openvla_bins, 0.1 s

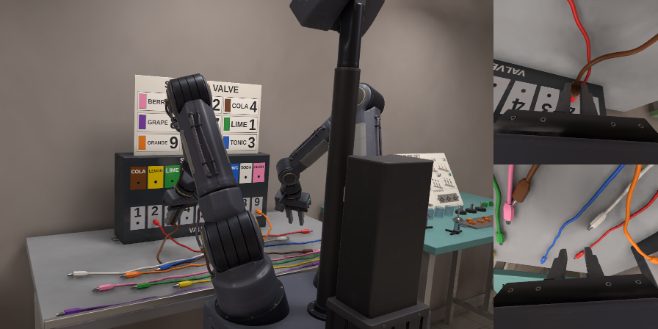R 173 195 1448, 19 78 60, -90 -11 43, 29. L -241 178 1327, -43 77 47, -68 6 -73, 14. Base. Camera 475, 5 -99 -14

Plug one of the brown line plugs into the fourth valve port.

134 131 121 126 141 131 67 138 129 141 128 141 129 0 128 128 128
